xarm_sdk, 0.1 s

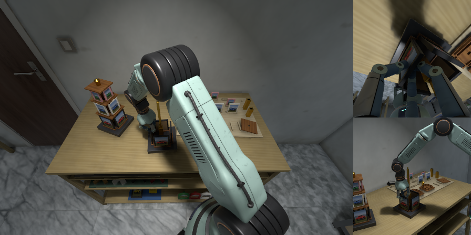R 531 -5 118, -8 -14 -99, -49 -86 16, 3, tips 0 -17 146, 6 2 145, -4 2 146. Base. Head -34 47. Camera 35 166 764, 56 -38 -74, -56 -83 0
arm.set_servo_cartesian([530.7, -5.4, 118.3, 170.6, -0.2, -29.8])
arm.set_gripper_position(16)
arm.move_thumb(0.0, -17.4, 145.9)
arm.move_index(5.7, 2.0, 145.3)
arm.move_middle(-4.3, 1.9, 145.8)
base.move(0.0, 0.0, 0.0)
head.move(-34.0, 47.3)

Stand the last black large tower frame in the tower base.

arm.set_servo_cartesian([530.8, -5.4, 118.3, 170.5, -0.2, -29.8])
arm.set_gripper_position(0)
arm.move_thumb(0.0, -17.4, 144.9)
arm.move_index(4.7, 1.9, 145.3)
arm.move_middle(-3.3, 1.9, 145.8)
base.move(-0.1, -0.1, 0.0)
